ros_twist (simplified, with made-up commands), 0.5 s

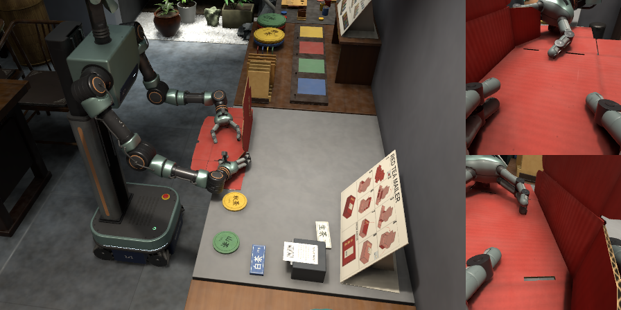R 605 -109 829, 24 94 -24, 94 -16 29, 88, tips 0 -54 146, 12 49 147, -12 53 147. L 538 20 818, 28 -90 -34, -96 -27 -9, 91, tips 0 54 145, 12 -53 147, -12 -55 147. Base. Camera 795 -1454 2054, -11 74 -67, 99 14 -1

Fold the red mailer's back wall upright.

right_twist: {linear: {x: 0.005, y: 0.004, z: -0.002}, angular: {x: 0.00, y: -0.02, z: 0.04}}
right_gripper: {position: 0.086}
right_thumb: {thumb_x: 0.000, thumb_y: 0.000, thumb_z: 0.000}
right_index: {index_x: 0.000, index_y: 0.009, index_z: -0.001}
right_middle: {middle_x: 0.000, middle_y: 0.000, middle_z: 0.000}
left_twist: {linear: {x: -0.001, y: 0.000, z: 0.001}, angular: {x: 0.00, y: 0.00, z: 0.00}}
left_gripper: {position: 0.076}
left_thumb: {thumb_x: 0.000, thumb_y: 0.000, thumb_z: 0.000}
left_index: {index_x: 0.000, index_y: 0.000, index_z: 0.000}
left_middle: {middle_x: 0.000, middle_y: 0.006, middle_z: -0.002}
cmd_vel: {linear: {x: 0.000, y: 0.000}, angular: {z: 0.000}}
